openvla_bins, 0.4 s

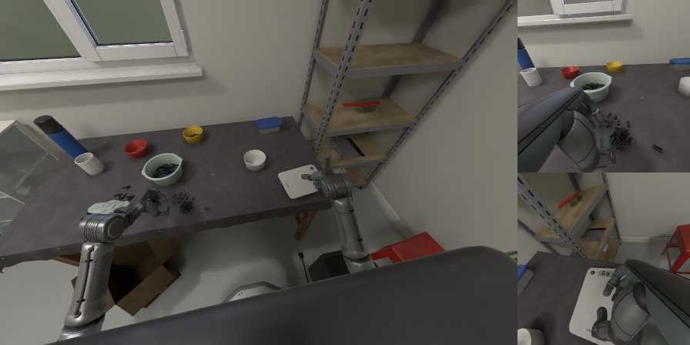R 225 16 786, -53 -4 85, 85 -1 53, 12, tips 20 33 128, 21 75 130, 7 51 89, -12 48 79, -25 46 71. L -376 134 714, 43 34 84, 49 69 -53, 12, tips 20 -33 128, 21 -76 130, 7 -51 89, -12 -47 79, -26 -46 71. Camera 730, 0 -64 -76

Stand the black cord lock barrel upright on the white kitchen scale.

128 128 128 128 128 128 25 128 129 128 128 127 128 128 129 128 127 128 128 128 129 128 154 129 140 123 145 200 26 128 127 128 128 129 128 128 127 127 128 127 128 129 127 128
